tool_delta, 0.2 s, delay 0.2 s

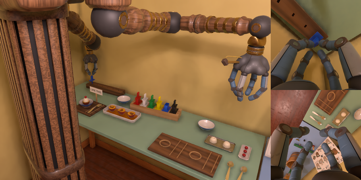R 469 427 858, 0 100 0, 72 0 70, 55, tips 0 -37 179, 27 0 179, 0 37 179, -27 0 179. L -394 749 1923, 0 100 0, -48 0 -88, 30, tips 0 24 179, 20 0 179, 1 -25 179, -20 0 179. Base. Camera 898, 0 43 90, 100 -1 0

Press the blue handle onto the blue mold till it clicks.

R500500500500500500499i499500500m500500500r500500500 L501500508500500500499t500500500i500500500m500500500r500499500 B500500500
